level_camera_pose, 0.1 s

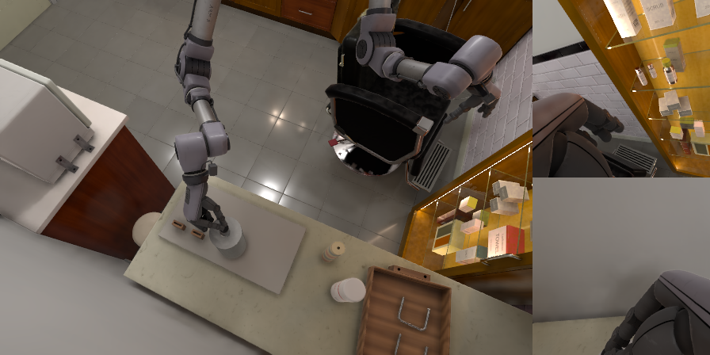R -125 777 195, 60 72 -34, -60 13 -79, 0, tips 18 38 125, 21 49 125, 5 43 74, -11 40 65, -27 38 59. L 554 675 478, -1 99 -13, -96 -5 -28, 96, tips 15 12 123, 26 -105 124, 5 -106 125, -16 -106 122, -40 -102 103. Base. Camera 1054, 0 92 40, 100 0 0
R469694299560572466440513421000t500500500i500500500m500500500r500500500l500500500 L638669370499599487404495472096t500500500i500500500m500500500r500500500l500500500 B500500500

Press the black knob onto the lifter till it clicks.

R469700301560573468439515422000t500519493i499483492m500500497r500500497l500500497 L639669370499599488404495472096
